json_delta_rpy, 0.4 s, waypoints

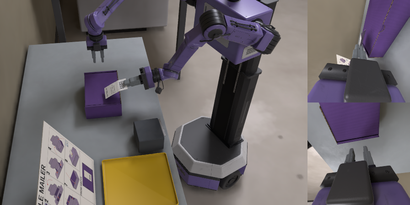R 626 -267 147, 0 0 -100, 92 -39 0, 28. L 594 -38 142, 91 -36 -21, -19 8 -98, 0. Base. Camera 1149 1027 1147, -40 -61 -68, -84 53 2

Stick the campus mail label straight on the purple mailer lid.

{"right": {"position": {"x": -0.1, "y": -0.4, "z": -0.2}}, "left": {"position": {"x": 22.5, "y": -105.5, "z": 8.1}, "rotation": {"roll": 0.5, "pitch": 1.8, "yaw": -1.3}}}
